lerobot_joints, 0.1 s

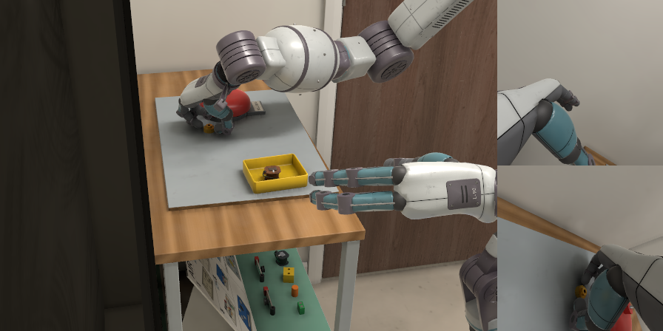R joints 36 27 -24 93 -9 -106 51, 669 -384 13, -27 -25 -93, 68 -73 0, 17, tips 24 32 133, 25 84 135, 8 54 93. L joints 9 23 11 121 63 -47 40, 627 240 243, 38 -86 -33, -92 -35 -16, 119, tips 21 13 152, 30 -130 154, 6 -130 154. Torso joints 553. Base. Camera 992 884 684, -27 -82 -51, -95 31 0
{"right_j1.pos": 35.6, "right_j2.pos": 26.8, "right_j3.pos": -24.1, "right_j4.pos": 93.3, "right_j5.pos": -9.4, "right_j6.pos": -106.2, "right_j7.pos": 51.3, "right_grip.pos": 14, "right_thumb_x.pos": 23.8, "right_thumb_y.pos": 32.3, "right_thumb_z.pos": 133.2, "right_index_x.pos": 25.4, "right_index_y.pos": 84.1, "right_index_z.pos": 135.2, "right_middle_x.pos": 8.5, "right_middle_y.pos": 54.5, "right_middle_z.pos": 93.2, "left_j1.pos": 8.8, "left_j2.pos": 23.5, "left_j3.pos": 10.8, "left_j4.pos": 121.0, "left_j5.pos": 62.7, "left_j6.pos": -47.2, "left_j7.pos": 40.5, "left_grip.pos": 100, "left_thumb_x.pos": 21.4, "left_thumb_y.pos": 13.5, "left_thumb_z.pos": 151.9, "left_index_x.pos": 29.9, "left_index_y.pos": -129.6, "left_index_z.pos": 153.6, "left_middle_x.pos": 5.8, "left_middle_y.pos": -130.1, "left_middle_z.pos": 154.5, "t1.pos": 553.2, "forward.pos": 0.0, "left.pos": 0.0, "turn_left.pos": 0.0}

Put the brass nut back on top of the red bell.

{"right_j1.pos": 35.4, "right_j2.pos": 26.8, "right_j3.pos": -24.1, "right_j4.pos": 93.3, "right_j5.pos": -9.6, "right_j6.pos": -105.8, "right_j7.pos": 51.6, "right_grip.pos": 13, "right_thumb_x.pos": 23.9, "right_thumb_y.pos": 33.0, "right_thumb_z.pos": 133.2, "right_index_x.pos": 25.5, "right_index_y.pos": 82.7, "right_index_z.pos": 135.1, "right_middle_x.pos": 8.5, "right_middle_y.pos": 54.5, "right_middle_z.pos": 93.3, "left_j1.pos": 8.8, "left_j2.pos": 23.5, "left_j3.pos": 10.8, "left_j4.pos": 120.9, "left_j5.pos": 62.7, "left_j6.pos": -47.2, "left_j7.pos": 40.5, "left_grip.pos": 100, "left_thumb_x.pos": 21.3, "left_thumb_y.pos": 13.5, "left_thumb_z.pos": 151.9, "left_index_x.pos": 29.9, "left_index_y.pos": -129.5, "left_index_z.pos": 153.6, "left_middle_x.pos": 5.8, "left_middle_y.pos": -130.0, "left_middle_z.pos": 154.5, "t1.pos": 553.2, "forward.pos": 0.0, "left.pos": 0.1, "turn_left.pos": 0.0}
